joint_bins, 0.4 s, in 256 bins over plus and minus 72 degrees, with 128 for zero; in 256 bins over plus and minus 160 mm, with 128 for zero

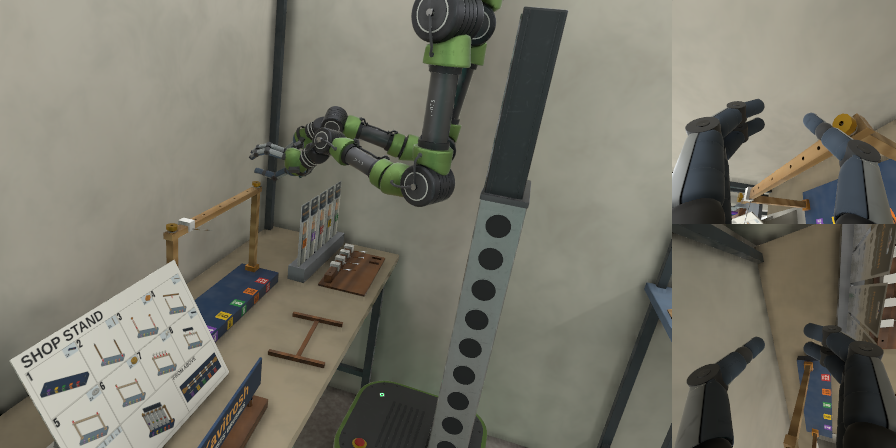R joints -16 -1 105 -26 -51 -157, 579 -145 330, 31 -12 -94, -95 3 -31, 43, tips 0 -30 145, 12 30 146, -12 29 147. L joints -24 -9 110 -14 -55 55, 589 113 400, 96 24 -14, -2 -45 -89, 43, tips 0 30 145, 12 -30 147, -12 -29 147. Torso joints 823. Base. Camera -125 1424 794, 30 -88 -36, -93 -36 10

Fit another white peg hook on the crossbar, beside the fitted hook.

128 128 128 128 128 128 87 128 128 128 128 128 128 128 128 128 127 127 128 127 128 119 87 128 128 128 128 128 128 128 128 128 128 128 128 128
